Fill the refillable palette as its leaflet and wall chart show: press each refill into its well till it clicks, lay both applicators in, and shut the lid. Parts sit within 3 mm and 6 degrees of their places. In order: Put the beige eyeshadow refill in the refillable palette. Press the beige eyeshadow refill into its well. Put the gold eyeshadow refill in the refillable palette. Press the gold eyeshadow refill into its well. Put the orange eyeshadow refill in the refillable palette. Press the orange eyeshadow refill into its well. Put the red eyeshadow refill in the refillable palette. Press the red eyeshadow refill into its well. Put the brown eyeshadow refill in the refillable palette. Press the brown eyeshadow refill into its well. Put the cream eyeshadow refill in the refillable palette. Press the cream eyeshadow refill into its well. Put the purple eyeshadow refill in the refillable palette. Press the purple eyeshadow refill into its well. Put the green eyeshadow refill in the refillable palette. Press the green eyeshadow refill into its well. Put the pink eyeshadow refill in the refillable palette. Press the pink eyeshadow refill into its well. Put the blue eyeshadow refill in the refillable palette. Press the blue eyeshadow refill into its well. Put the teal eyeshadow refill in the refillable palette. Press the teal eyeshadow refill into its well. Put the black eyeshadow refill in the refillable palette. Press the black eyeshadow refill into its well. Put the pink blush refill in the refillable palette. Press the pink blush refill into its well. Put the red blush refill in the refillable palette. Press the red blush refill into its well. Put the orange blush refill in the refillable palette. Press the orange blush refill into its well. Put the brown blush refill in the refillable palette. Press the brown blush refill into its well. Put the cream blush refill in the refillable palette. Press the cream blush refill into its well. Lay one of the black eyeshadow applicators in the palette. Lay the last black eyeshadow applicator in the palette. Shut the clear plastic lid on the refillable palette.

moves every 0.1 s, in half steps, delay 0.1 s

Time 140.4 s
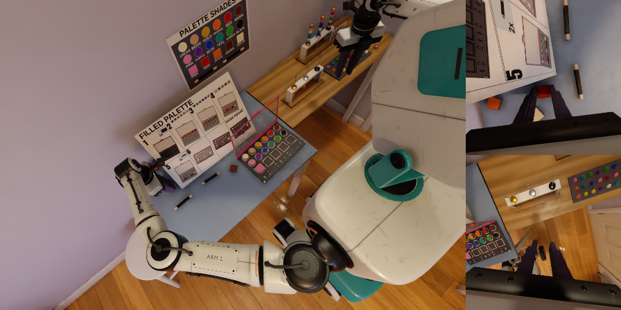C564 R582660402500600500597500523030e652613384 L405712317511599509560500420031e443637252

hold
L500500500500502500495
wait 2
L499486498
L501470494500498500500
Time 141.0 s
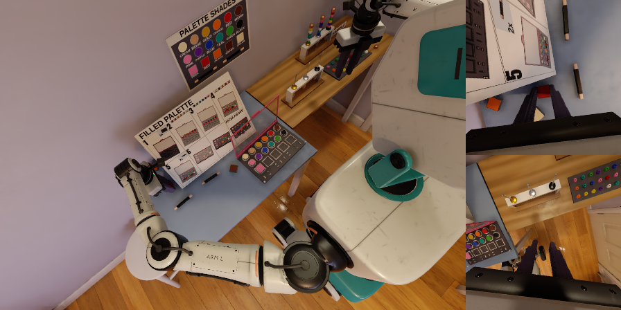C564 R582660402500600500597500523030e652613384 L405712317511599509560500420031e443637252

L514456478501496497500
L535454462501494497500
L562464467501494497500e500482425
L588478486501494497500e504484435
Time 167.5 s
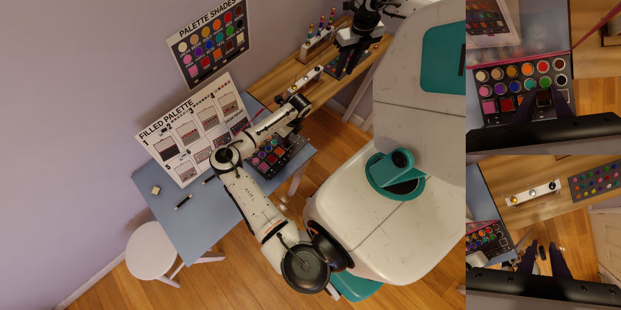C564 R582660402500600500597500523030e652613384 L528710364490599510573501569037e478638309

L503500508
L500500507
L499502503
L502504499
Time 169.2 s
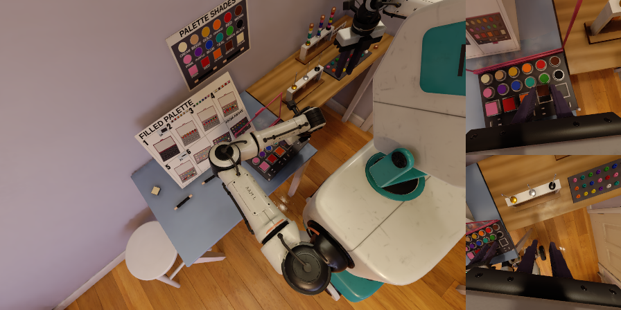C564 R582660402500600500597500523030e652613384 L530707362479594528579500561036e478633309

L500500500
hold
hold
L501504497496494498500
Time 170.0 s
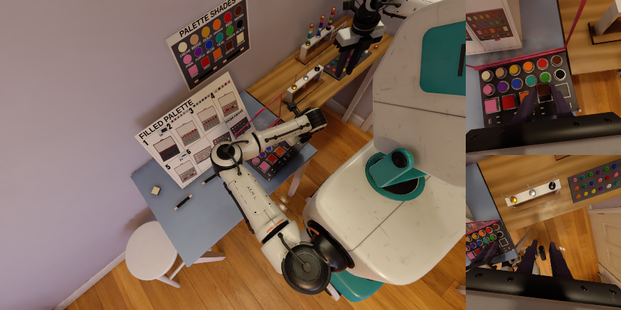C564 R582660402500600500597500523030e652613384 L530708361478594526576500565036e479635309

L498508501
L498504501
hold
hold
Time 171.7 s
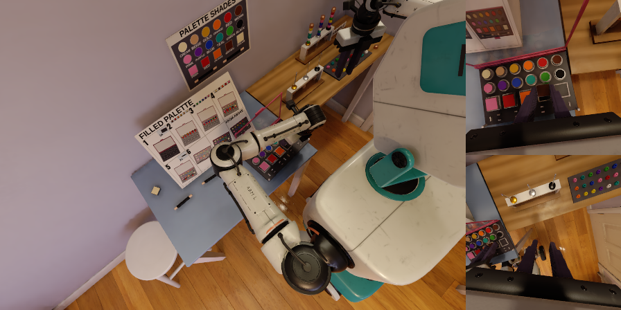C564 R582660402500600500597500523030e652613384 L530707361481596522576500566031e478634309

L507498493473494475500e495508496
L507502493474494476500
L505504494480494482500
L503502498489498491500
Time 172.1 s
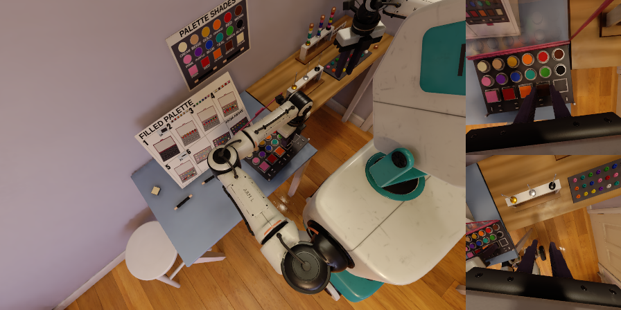C564 R582660402500600500597500523030e652613384 L532706359497600503572500569031e477636308

L502500499
L502500499500500500500
hold
L498502501
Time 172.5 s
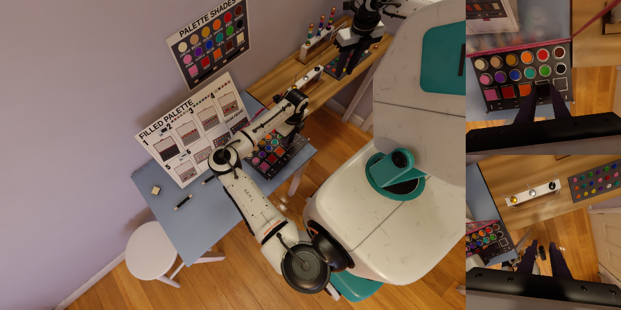C564 R582660402500600500597500523030e652613384 L532707359500600500572500569031e477638308

L498508501
L499516498
L499516498
L500510500
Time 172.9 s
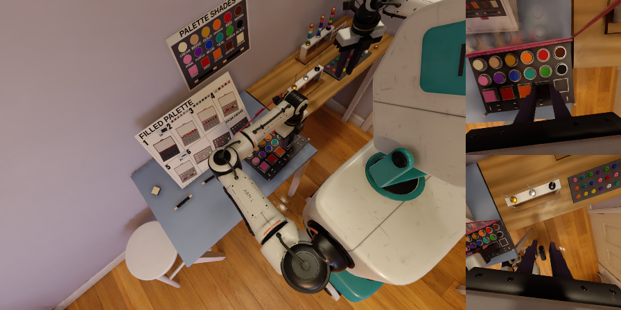C564 R582660402500600500597500523030e652613384 L532709359500600500572500569031e477638308

hold
L500502500500500500515
L500502500500500500505
hold
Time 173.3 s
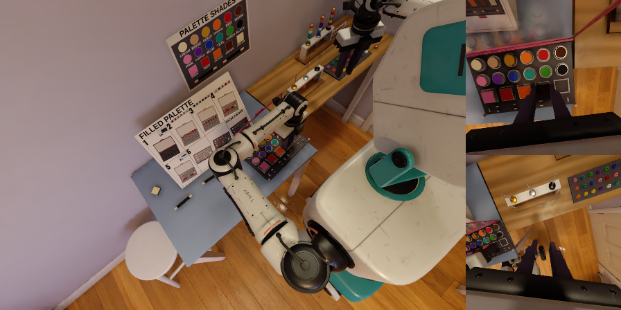C564 R582660402500600500597500523030e652613384 L532710359500600500572500569031e477639308

hold
hold
hold
hold
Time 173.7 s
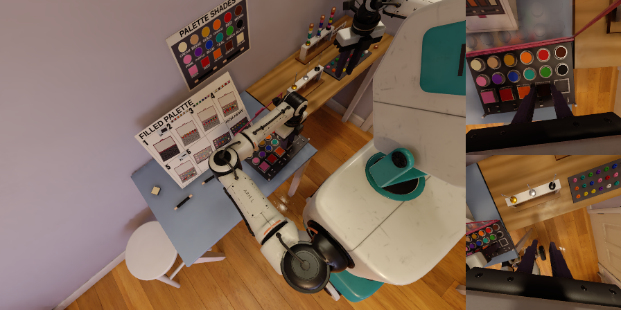C564 R582660402500600500597500523030e652613384 L532710359500600500572500570036e477639308

L500494500
L504490502
L513492513
L522496521
L519502521
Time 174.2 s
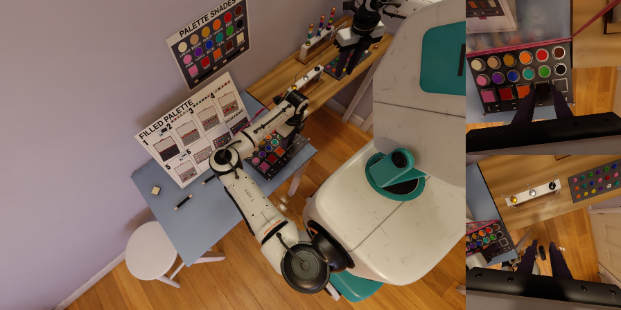C564 R582660402500600500597500523030e652613384 L533709360500600500572500569036e478639309

L512508514
L506512505
L503512501
L500508500
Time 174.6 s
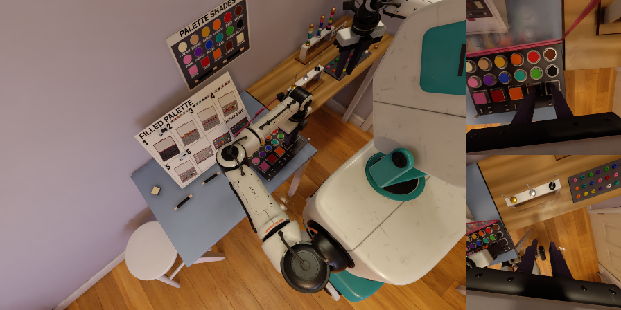C564 R582660402500600500597500523030e652613384 L536710363500600500572500569036e482640311

hold
hold
L500492500
L493478497502500499514
L468464485503498501500
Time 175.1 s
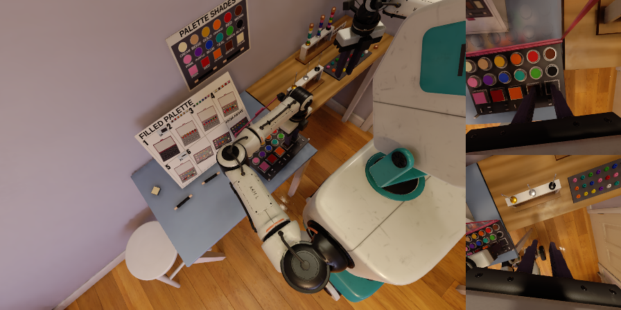C564 R582660402500600500597500523030e652613384 L536709363500600500572500569036e482639311

L441460470502494503500e443470466
L416468455502492503500
L399478448503492505500
L391486443503492505500
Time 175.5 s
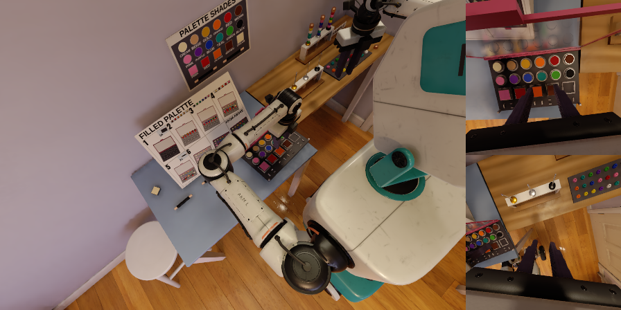C564 R582660402500600500597500523030e652613384 L522701356498600503569500573050e471635304

L390488442503492505500
L390488442503492505500e434488410
L390490445502490506500e439482404
L390490445502490506500
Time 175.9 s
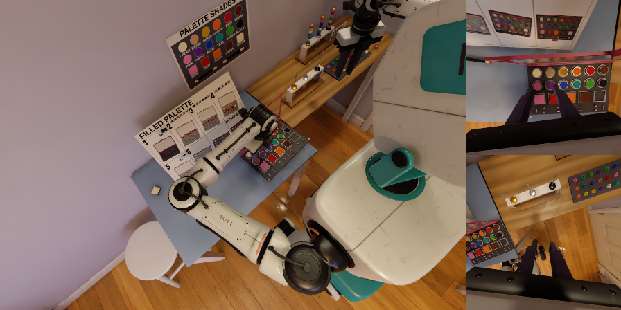C564 R582660402500600500597500523030e652613384 L498698343494600506564499577050e454633285

L388490446502490506500
L387490448501490504500
L385494452501490504500
L386496457499488503500
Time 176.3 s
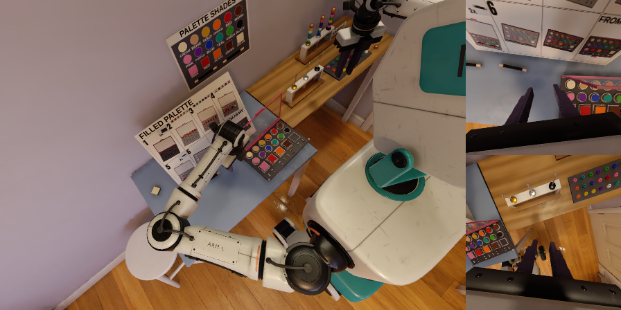C564 R582660402500600500597500523030e652613384 L473696331490599508558500581050e445631263

L384496458501488502500e491492424
L384496458501488502500
L384496458499488503500
L384498458499488503500
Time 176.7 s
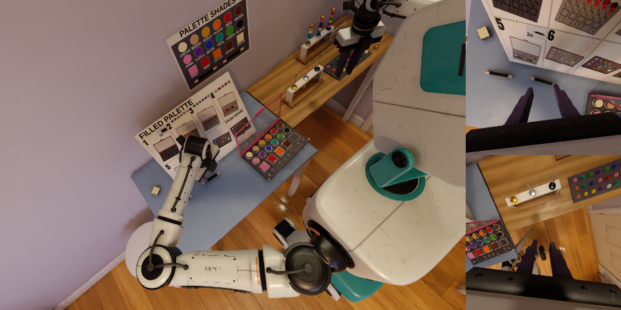C564 R582660402500600500597500523030e652613384 L448696322489599507551499586050e443630244

L384496458499488503500
L384496461499486503500
L383498466501486502500e500494483
L381506475501486502500
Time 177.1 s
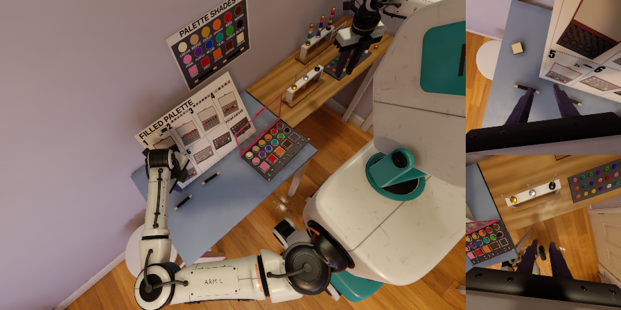C564 R582660402500600500597500523030e652613384 L422695313487599506542500591050e443630235

L382512486498486501500
L388524499498488501500
L397530509499488503500
L424532513501490502500
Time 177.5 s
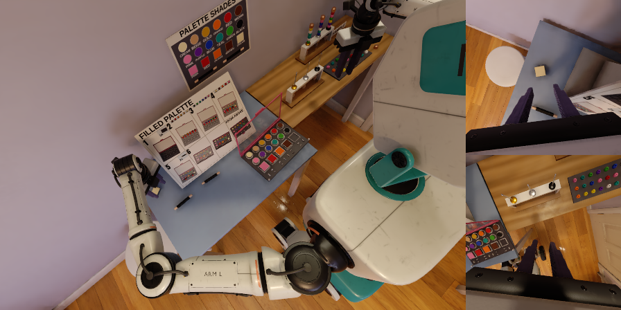C564 R582660402500600500597500523030e652613384 L394699310488599504532500595050e443632244

L453530513501494502500
L478518507
L493506505
hold
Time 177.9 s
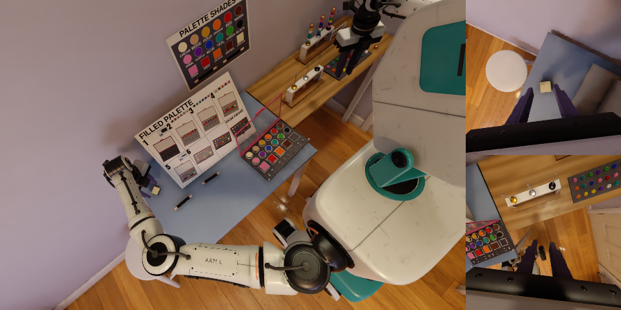C564 R582660402500600500597500523030e652613384 L388704312487599504529500596050e443633250

hold
hold
hold
L502518506
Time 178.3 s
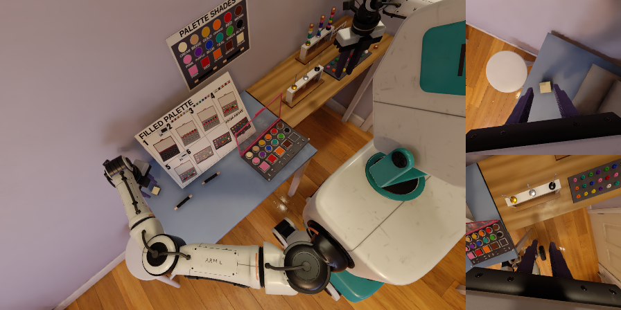C564 R582660402500600500597500523030e652613384 L388704312487599504529500596050e443633250

L502536511
L500538507
L497530502
L498520501
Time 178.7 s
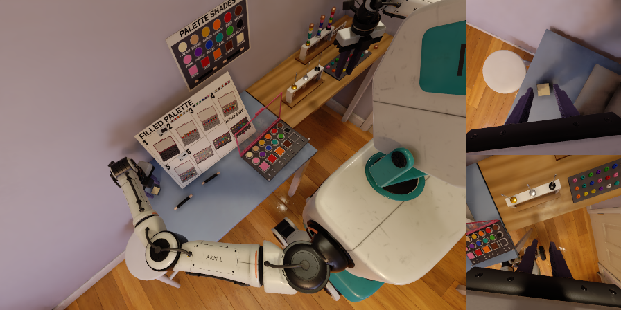C564 R582660402500600500597500523030e652613384 L388710313487599504529500596050e443636252

L498512501
L498506501
hold
hold
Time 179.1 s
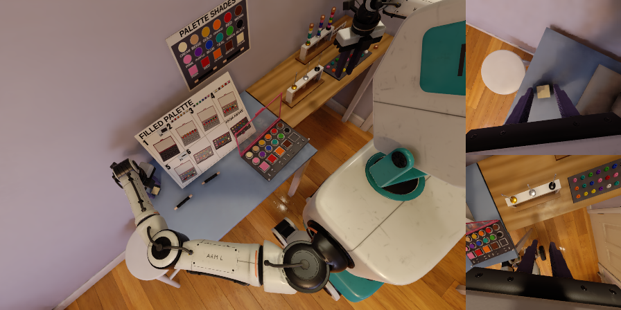C564 R582660402500600500597500523030e652613384 L387713313487599504529500596050e444637253

L500500500500500500477
hold
hold
hold
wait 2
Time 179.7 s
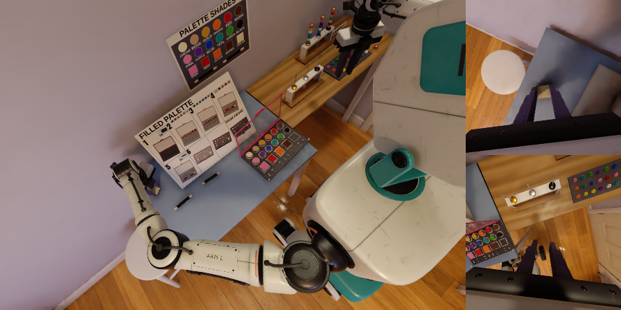C564 R582660402500600500597500523030e652613384 L387713313487599504529500596031e444637253

hold
L500500500500500500494
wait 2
L502486499
L508470497e497480488
L532458493500502500500
L559456487501506502500
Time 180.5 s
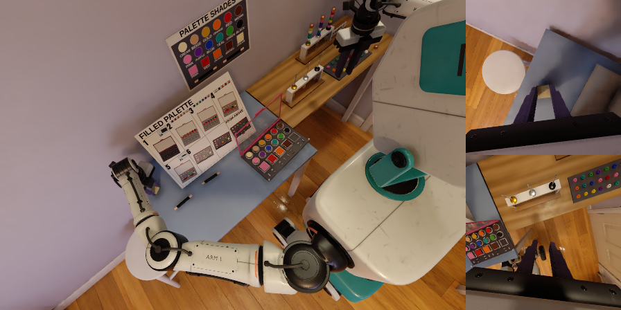C564 R582660402500600500597500523030e652613384 L388710313487599504529500596031e443635251

L585460483499510503500
L604468485501512502500
L613478498501512502500
L616486513501512502500
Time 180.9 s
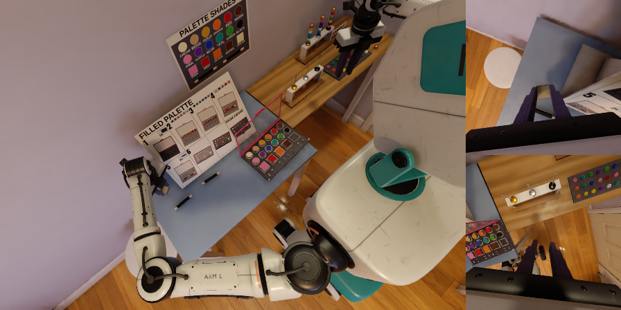C564 R582660402500600500597500523030e652613384 L405701310484598506536500593031e443632236

L615494530500512500500e498492501
L612498537500512500500
L613500542500512500500
L613500542501514502500
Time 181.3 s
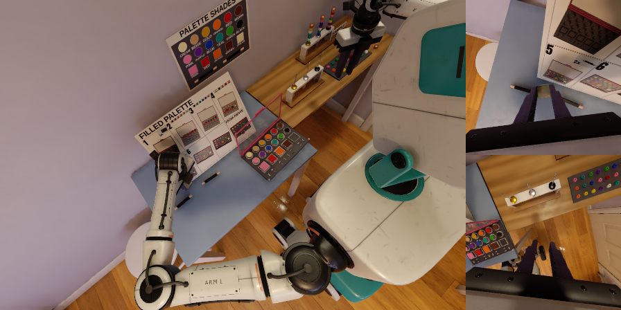C564 R582660402500600500597500523030e652613384 L430699316482598508544500590031e443631235

L611500543501514502500
L610500541501512502500
L610502544502512499500e503500568
L610502544502512499500e509498581
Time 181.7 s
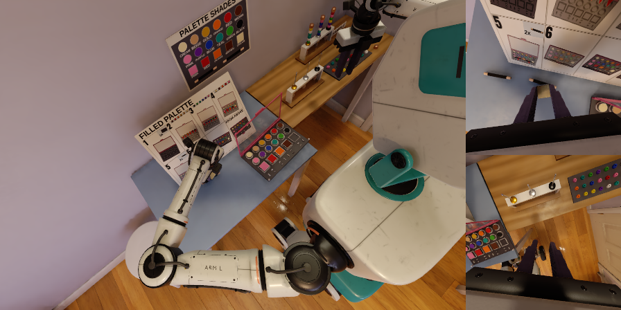C564 R582660402500600500597500523030e652613384 L454699325481598511552501585031e443632246

L611502545500510500500e514504588
L608502548499510498500e521506595
Re500502500 L607502551501510497500e529504599
L605504552501508497500e540508598
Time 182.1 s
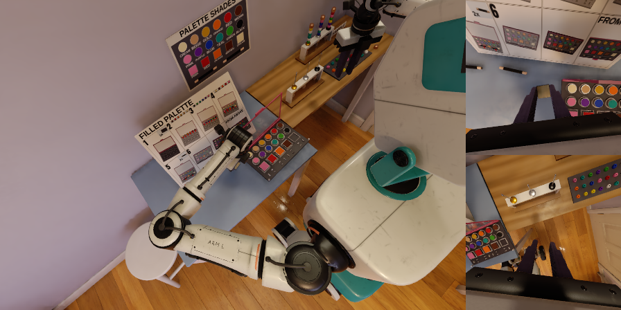C564 R582660402500600500597500523030e652613384 L478699335482598512559501581031e446632266

L603502556499508496500e550504599
L603506556498510497500e558508596
L604504557498510497500e564506590
L606506556499508496500e568504582
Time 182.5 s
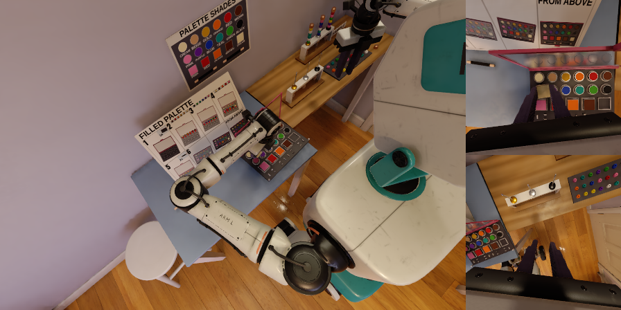C564 R582660402500600500597500523030e652612384 L501700347485598512564501577031e457633288

L603506556499508496500
L602506557499508496500
L599508553499508496500
L590514547498508497500
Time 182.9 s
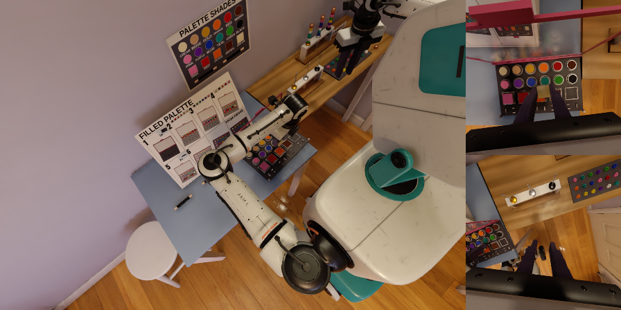C564 R582660402500600500597500523030e652613384 L524702360488599510569501573031e473635306

L566520537
L540524523501504497500
L518516512
hold
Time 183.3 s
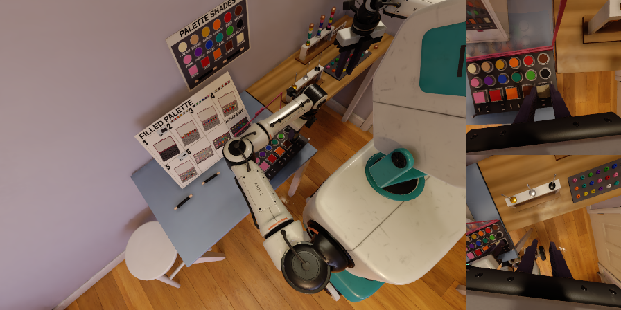C564 R582660402500600500597500523030e652613384 L539706368490599509572501570031e488638314

hold
hold
L497508499
L497516499
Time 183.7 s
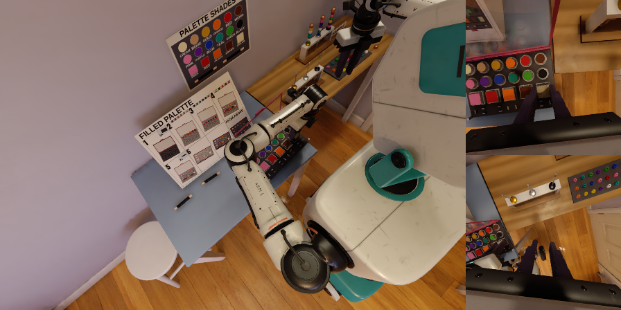C564 R582660402500600500597500523030e652613384 L540706368491599510572500569031e488638314

L497516499
L498510501
L500506500
L500502500500500500515
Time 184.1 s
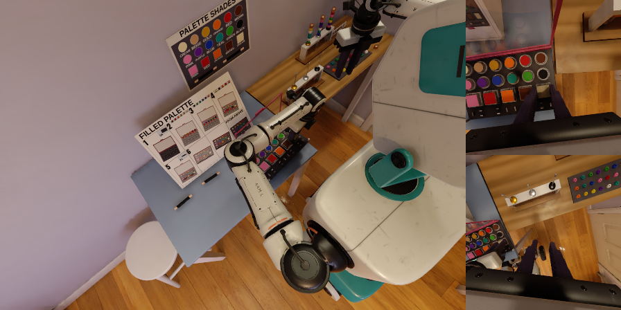C564 R582660402500600500597500523030e652613384 L539709368491599510572500570031e488640314

L500500500500500500505
hold
hold
hold
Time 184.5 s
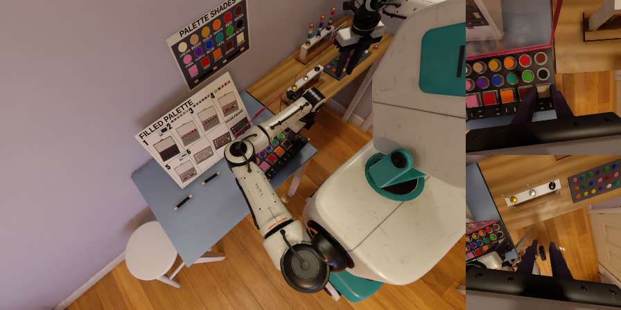C564 R582660402500600500597500523030e652613384 L539709368491599509572500570046e488640314

L500496500
L497490499
L484492491e483490492
L471496486e472490488
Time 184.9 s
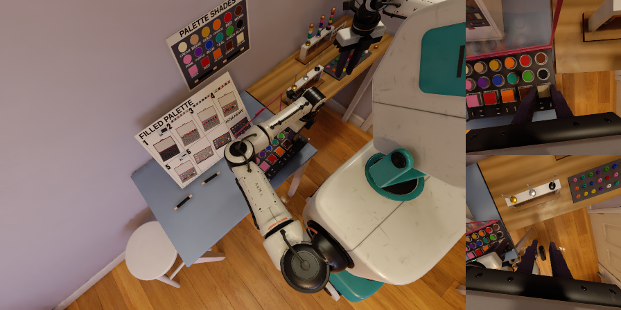C564 R582660402500600500597500523030e652613384 L539708368491599510572500570036e488639314

L474504486
L483508490500500500500
L492512496
L497512499
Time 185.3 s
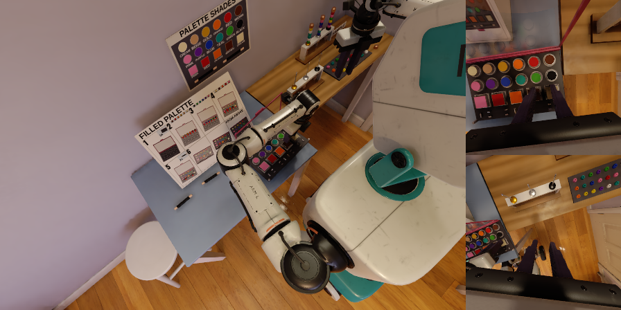C564 R582660402500600500597500523030e652613384 L534709365491599510572500569036e482639311

L500508500
hold
hold
L500492500
L495478496500502500494
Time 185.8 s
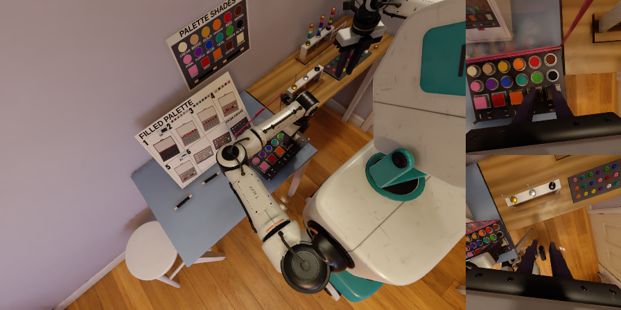C564 R582660402500600500597500523030e652613384 L534710365491599510572500569036e482639311

L472466483500512500500
L443464466500522500500
L420472453500532500500
L405486442498540501500e407482421
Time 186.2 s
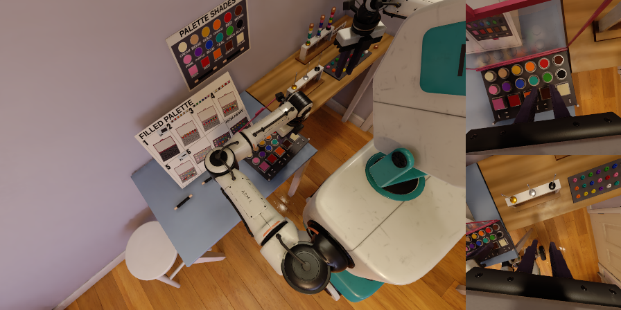C564 R582660402500600500597500523030e652613384 L525703360492599511580500560030e475636307

L400494438497544499500
L397496437497544499500
L397496437497542499500
L397498437497542499500
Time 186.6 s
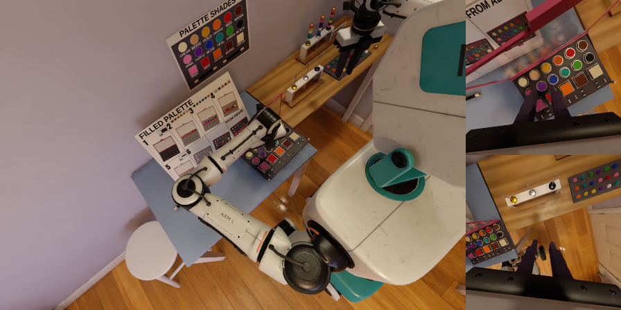C564 R582660402500600500597500523030e652613384 L503701346496599513595500531030e456634287

L396498440496544501500
L395498438496544501500e464488391
L393498440496544501500
L393498442494544502500
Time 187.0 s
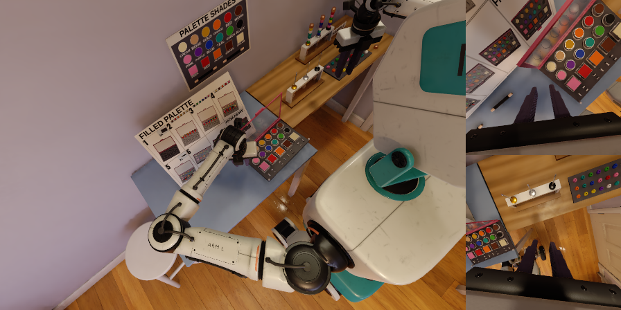C564 R582660402500600500597500523030e652613384 L480700333501599512600499499030e445633262

L393500442492544503500
L393500442493544505500
L393500442495546503500
L392498441495546503500
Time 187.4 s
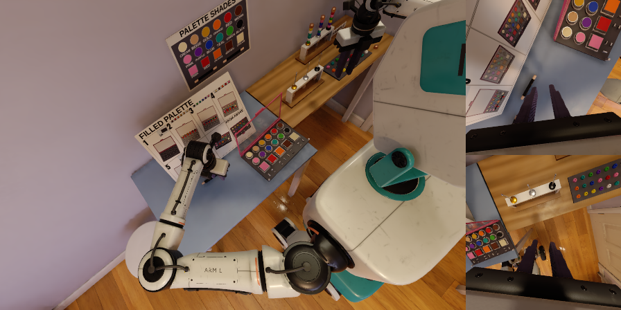C564 R582660402500600500597500523030e652613384 L457700320503600507594500466030e443632243

L392500441493544505500e503488454
L391502443493544505500
L395504446495544506500
L405510449496540505500
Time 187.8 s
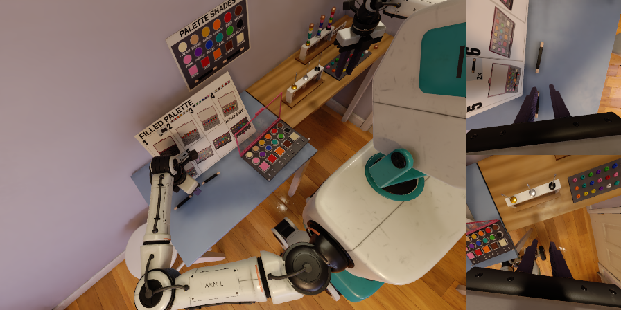C564 R582660402500600500597500523030e652613384 L433700307502600502578500437030e444631232

L430520461496530505500
L455524477498520504500
L478516489
hold
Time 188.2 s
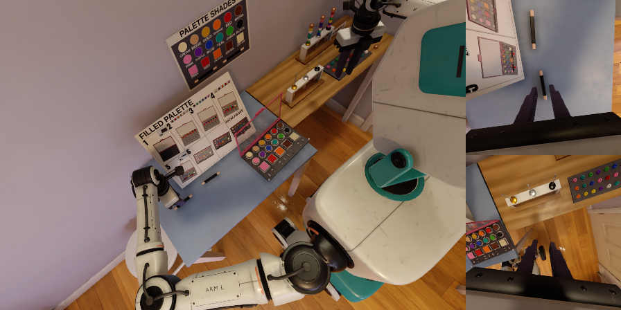C564 R582660402500600500597500523030e652613384 L420704300501600500563500423030e444632229

hold
hold
hold
L504518502500498500500
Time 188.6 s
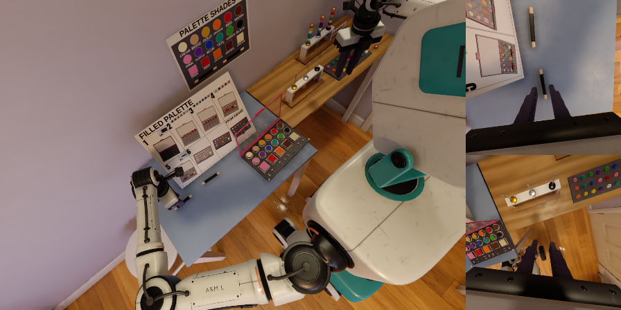C564 R582660402500600500597500523030e652613384 L419705299500600500563500423030e444632229

L505536504500494500500
L504538502
L500530500
L500520500
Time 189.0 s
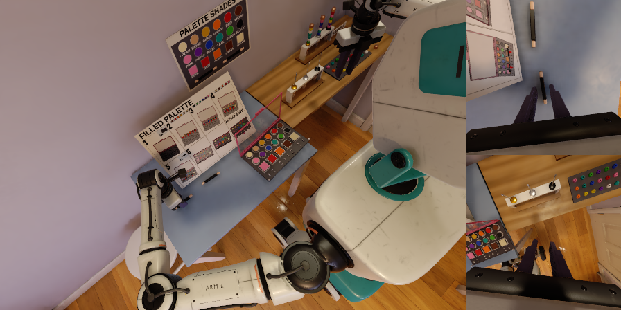C564 R582660402500600500597500523030e652613384 L420712300500600500566500425030e444634229

L500514500
hold
hold
L501500502500500500477
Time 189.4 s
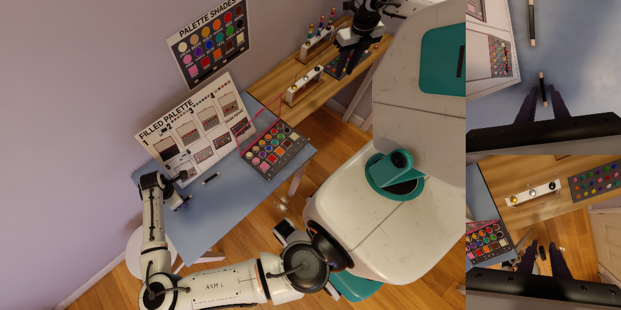C564 R582660402500600500597500523030e652613384 L420714300500600500566500424030e444635229

hold
hold
hold
hold
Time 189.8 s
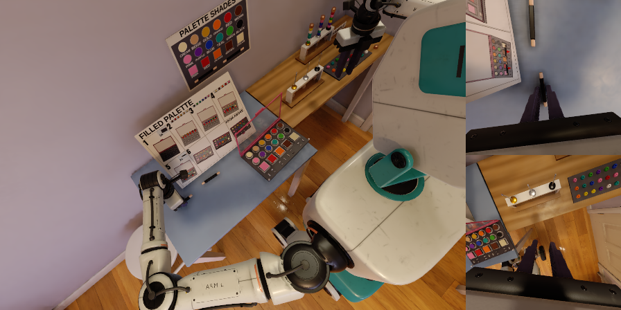C564 R582660402500600500597500523030e652613384 L420714300500600500566500425009e444635230

hold
hold
L500500500500500500497
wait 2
L500484500
L504470502
